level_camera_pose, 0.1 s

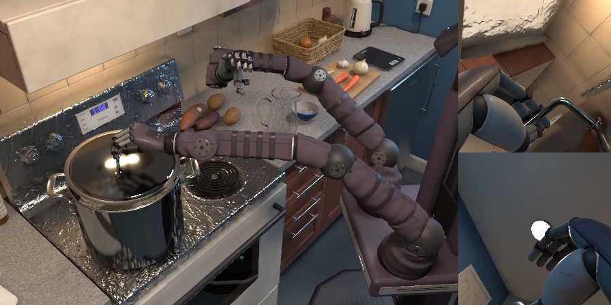R 38 688 1256, 23 1 -97, 23 -97 5, 60, tips 15 4 139, 21 79 140, 4 80 141, -13 80 136, -28 83 120. L -315 793 1050, -80 60 7, 59 80 -11, 0, tips 15 -46 137, 22 -45 142, 4 -42 139, -12 -41 135, -27 -46 120. Camera 1130, -1 61 79, 100 1 0
R509672564523501403523403505060t500500500i500500500m500500500r500500500l500500500 L421698512420560507559580489000t500500500i500500500m500500500r500500500l500500500

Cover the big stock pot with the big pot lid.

R510672564523501403524403505060i501500500 L421700512420560506559580487000t506469482i495524486m500509495r500501500l500502499
